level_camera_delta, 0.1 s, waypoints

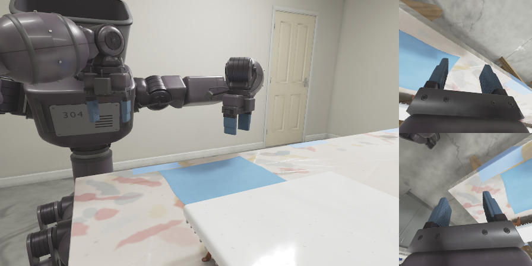R -219 105 588, -1 100 0, 100 1 5, 65. L 117 164 726, 0 100 0, 66 0 75, 65. Camera 1147, 0 24 97, 100 -1 0

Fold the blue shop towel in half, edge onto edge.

R520520500500519500490 L502506494500480500490
